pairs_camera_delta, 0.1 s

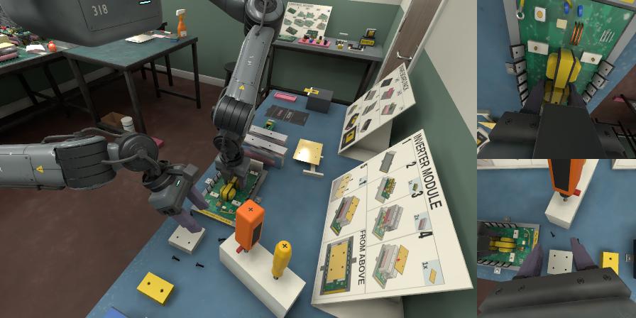R -94 134 551, 49 71 50, -16 64 -75, 54. L -12 75 763, 5 62 79, -91 -30 29, 46. Base. Camera 584, 4 -76 -65

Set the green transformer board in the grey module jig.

R: position x=+1 y=+0 z=+0 | L: position x=+1 y=+1 z=+1 rotation rx=-0.3 ry=+0.1 rz=-0.1 grip=+20 | base forward=+0 left=+0 turn_left=+0.0
